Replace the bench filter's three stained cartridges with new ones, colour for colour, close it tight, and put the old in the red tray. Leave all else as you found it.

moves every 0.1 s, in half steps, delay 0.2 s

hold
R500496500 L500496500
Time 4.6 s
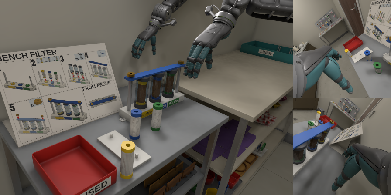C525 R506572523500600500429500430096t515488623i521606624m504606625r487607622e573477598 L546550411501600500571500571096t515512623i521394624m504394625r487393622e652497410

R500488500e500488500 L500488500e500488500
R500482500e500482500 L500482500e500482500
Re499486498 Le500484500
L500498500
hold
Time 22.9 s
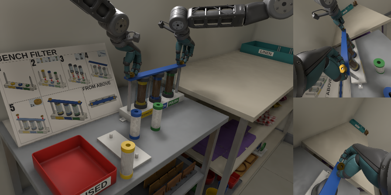C525 R547571503499600500568500573029t515525625i524569626m507569625r490540566e617501461 L492571447500600500452500412029t515475624i523430625m506432625r490460566e440471365

R500500500500500500500t502525492i498488497m499488496r500500497 Lt500497500i500503500
Rt503530489i498486496m500486495 Lt500499500i500498500m500500501
R500500500500492500500t503531487i498485495m500485494r500500497 L501500502499494498500t502482495i499506499m500508497r500500498
R500500500500468500500t503529488i498487495m500486494r500500497 L503500501499470498500t504467487i498514496m499516493r500500497e528524460
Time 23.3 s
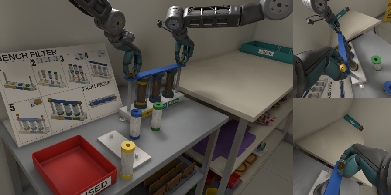C525 R547571503500600500573500568021t515529624i523564625m506566625r490540564e613502459 L491571447500600500446500416025t515474624i523433625m506434625r490460566e437468369

R501498502500442500500t502524491i499489496m500488495 L503500501499442498500t504463483i498517494m499518491r500500497e554546430
R501498502500426500500t501520493i499490497m500490496r500500497 L505500502500424500500t504467486i499514496m499516493r500500497
R501498502500420500500t501518494i499492498m500492497e572472566 L503500503500418500500t504469488r500500497
R499498503499416498500t501516495i499494498m499493497r500501497 L503500503500414500500t504472489i499512496m500514494r500500497e588554443
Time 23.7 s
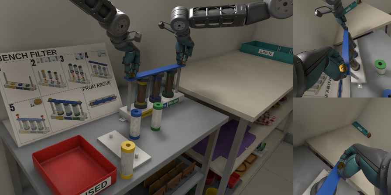C525 R547571503500600500552500585020t516530624i524564625m506566625r490540561e619501463 L491571447500600500469500405020t514471624i523435624m506436625r490460563e442473362

R499500503499404498500t500514496m499493498 L501500504500402500500t504476492i498510497m500511496r500499497
R499500503500390500500t500513497i499495499m500494498r500501498 L501500504500388500500t504481494i499507498m500509497r500499497e611566478
R499498503500382500500r500501499 L501500504501380502500t503484496i499505499m500507498r500499497
R499498503500382500500t501515496i499495499m500493498r500501499e545420633 L499500503501378502500t503486496i499504499m500506498r500499498e623566518
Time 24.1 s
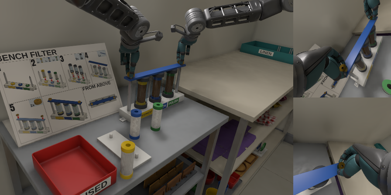C525 R547571503501600500492500600021t515529624i524564625m505566625r490541557e633494477 L491571447501600499531499405021t514471624i523435625m506436625r490459559e459484350

R499500503498382501500t501514496m500494498r500501499 L499500503501378502500t503487496i499503499
R497500503497384499500t500513496i499496499 L499500503498382501500t503488497r500499499
R496500501497392499500t500512497m500495499r500501500 L498498501498392501500t503486496e612542558
R496500501498402501500t499511497i500497499 L498498501498400501500t503480494i499507498m500509496
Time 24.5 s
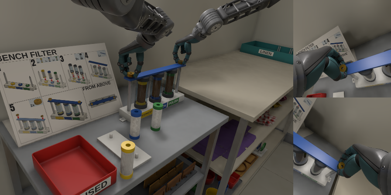C525 R547571503500600500422500562021t516529624i524564625m506566625r490542556e643479502 L492571448501600500591500459022t515472624i523434625m506435625r490458556e483497352

R496500501498414501500m500496499 L498500501499412503500t503477493i499509498m500511496e571522564
R496500501498424501500 L498500501499422503500t503476492
R496500501498438501500t499508498i500498500m500497499e456464560 L498498501498436501500t502484495i499507498m500508497e541508551
R497500503498462501500t500502500i500499500m500499500 L498500501500460500500t501495499i500502499m500502499
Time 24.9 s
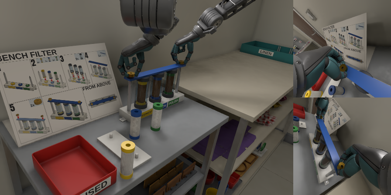C525 R547571502501600501400501501021t516528624i524564625m506565625r490543556e639466521 L492571448500600500597500523021t515471624i523434625m506436625r490457556e503504364

R496500501500490500500t500499500i500501500m500501500 L496500501500488500500t500502500i500499500m500499500
R496500499500522500500t499497500i500503500m500504500 L498500501500522500500t500503500i500496500m500497500
R496500499500546500500t499495500i500506500m500506500e531528457 L498500501500546500500t500505500i500494500m500494500r500500501
R497502497498562501500t498493499i500507500m500506500r500498504 L499500498501564502500t501506500i500494500m500492500r500502505
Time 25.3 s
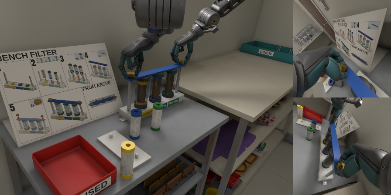C525 R546571502500600500402500480024t517526625i524565625m506566625r490543556e633462529 L491571448500600500590500543025t515474624i523434625m506434625r490457556e508504370

R496500501501576502500t499495500r500497506 L500500500501576502500m500495500r500501505
R500500500501586502500t499498500i500503500r500497507e535552413 L500500500500584500500t500502500r500501505e417478445
R500500500503598501500r500499505 L499500498500596500500r500501505
R497500503503608501500r500500504 L498500501502608499500r500501505
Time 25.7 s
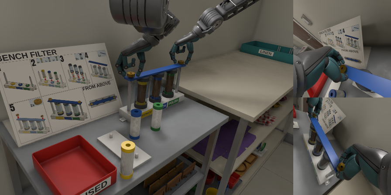C525 R546571503500600499403500526038t515520624i524572625m506573625r490541561e641468518 L491571448500600500600500497037t515480624i523427625m507427625r490459560e499503362

R499500498501616502500e491580374 L499500498502616499500e380444454
R499500498501620502500m501500500 L499500498502618499500
R498500501502620499500e447578368 L498498501502618499500
R499502498500618500500 L502500499499618498500
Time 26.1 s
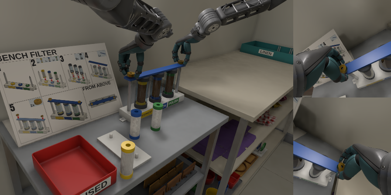C525 R547571503499600500448500585038t515520624i524573625m506573625r490540566e643482496 L491571448499600500571500429038t515480624i523427625m507427625r490460566e477495352

R497500499500610500500 L498500501499610498500e393434527
R499500498500600500500 L499500503502600499500
R497500499500590500500t500506500i500496500m500495500e413538427 L499498503501590497500t500495500i500507500m500505500
R497502497500584500500 L499498503501584497500i500508500e419442578
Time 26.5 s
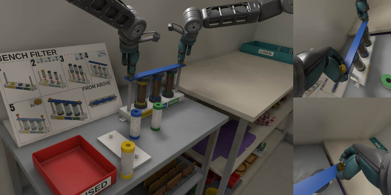C525 R547571503499600500525500597038t515520624i524573625m507573625r490540566e631495471 L492571447499600499499499400038t515480624i523427625m507427625r490460566e455482352

R496500499500572500500t500505500i500496500m500495500 L495500504500570500500t500496500i500503500m500505500e434448577
R497500497499542498500t500505500i500496500m500496500 L499500503500542500500t500496500i500503500m500505500
Rt500501500i499500500m500499500 Lt500496500i500499500
Rt501511497i499496499m499494498r500500499 L502500499t500495499i500502500m500502499
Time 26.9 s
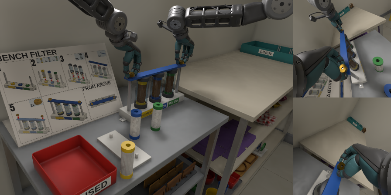C525 R547571503499600500572500570027t515526625i524569625m507568625r490540566e615501458 L491571447499600500448500414027t515475624i523432625m507432625r490460566e439471365

Rt502523492i498490497m499488495r500500497 L500500500499500498500t501484495i499507498m499506497r500500497
R500500500t502524491i499489497m499487495 L500500500t502478493i499511497m499510496
Rt502524491i499488497m499485494r500500497 Lt502480493i499510497r500500497
Rr500500497 Lt502481494i499511497m500510497r500500497
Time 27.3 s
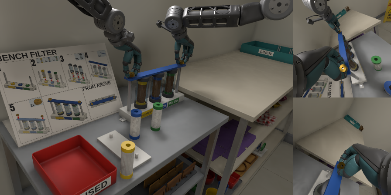C525 R547571503500600500573500568021t516530624i523566625m506567625r490540564e612502457 L491571447500600500446500416021t515471624i523434625m506435624r490459564e437469369

Rt502523492 Lm500509497
Rt501521492i498491497m500487495r500500497 Lt502483495i499509498m500508497r500500497
R503498501t501519494i499493498m500489496 L503498501t502484495i499508498m500507497r500499497
Rt501516495i499495498m501491497r500501497 Lt502486496i499507498m500506498
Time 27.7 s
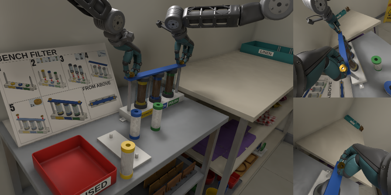C525 R547571503500600500573500569020t516530624i524564625m505567625r490540561e612502457 L491571447500600500446500416021t515471624i524435625m506436625r490459561e437469369

Rt500514496i499495499m500492497 Lt502488497i499506498m500505498r500499498
Rt500512496i499496499r500501498 L503500501t501489497r500499498
Rt500512497i499496499r500501499 Lt501490498i499505499m500504499
Rr500501499 Lt501489497r500499499
R503500501500480500500t500518494i499493498m500490496r500502499 L504500501500480500500t502485496i499507499m500506498
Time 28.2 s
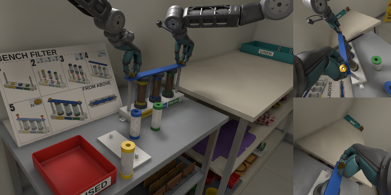C525 R547571503500600500573500569022t515529624i523565625m506567625r490541557e613502457 L491571448500600500446500416021t515472624i524435625m506436625r490458557e437469369

R501500502500452500500t501520494m500489496 L504500501500452500500t502482495i499508498m500507497e547540436
R503498501500428500500i499492498m500488496 L504500499499428498500t502481494e563548427
R503498501500416500500t500520493 L503500501499416498500t504483495i499506498e574552433
R503498501500408500500i499493498 L503500501500408500500t505485496m500505498
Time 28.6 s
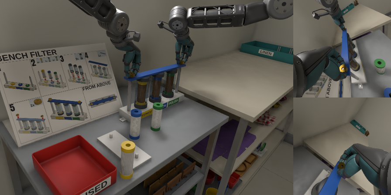C525 R547571503500600500557500582020t516529624i523564625m506566625r490543556e617501460 L491571448500600500464500407021t513472624i523436625m506436625r490457556e441473363

R501498502500398500500t499518494i499494498m500491496e584452598 L503500501500396500500t505486496e600562454
R501498502500388500500t498517495i499495499m500491497 L503500501500386500500
R499498503500382500500t498515496i499496499m500492497 L503500503501380502500t504485496m500506498e615568495
R499498503500380500500 L503498503501378502500t504483495i499507498m500507498
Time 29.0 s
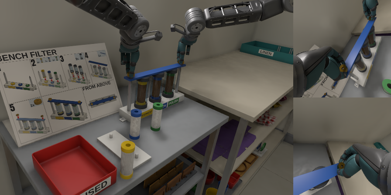C525 R547571503500600500494500600020t516529624i523564625m506565625r490544556e633494474 L491571448501600499529499404021t514472624i523435625m506436625r490457556e458484351

R499498503500380500500t498514496i500496499e527418637 L501498504500378500500e623564535
R499498503500382500500t498514496i500497499m501493498 L501500502500382500500e610554552
R499498503499392498500t498513496m501494498 L501498502498392501500
R499498503497402499500i500498499 L501498502498400501500e592534563
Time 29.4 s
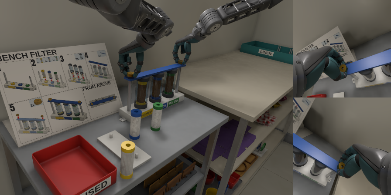C525 R547571503500600500423500563021t515528624i523563625m506565625r490544556e644479500 L491571448501600500590499457021t514472624i523435625m507436625r490457556e481496353

R499498503498412501500t498512497 L501498502498410501500t505484496
R499498504498422501500t498514497 L501498502498422501500
R498498505498436501500t499511497m500495498e455462565 L501500502500434500500t503489497i499506498m499505498
R498498505498460501500t500504499i500499500m500498499 L499500503500458500500t500496499i500502499m500502499
